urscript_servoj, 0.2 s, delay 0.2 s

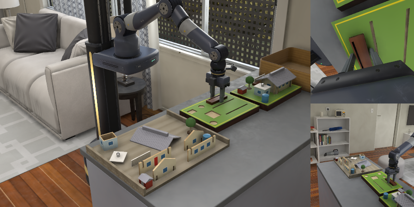R joints 5 72 44 1 64 -84, 685 -51 42, 0 1 -100, 98 -20 0, 47. Torso joints 544. Base. Camera 1495 -1465 822, -58 68 -44, 77 63 -3
servoj([0.0847, 1.2588, 0.7630, 0.0103, 1.1207, -1.4625])
rq_move(147)
set_torso([0.544])
set_base([0.000, 0.000, 0.0000])

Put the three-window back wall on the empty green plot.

servoj([0.0842, 1.2576, 0.7581, 0.0102, 1.1266, -1.4620])
rq_move(134)
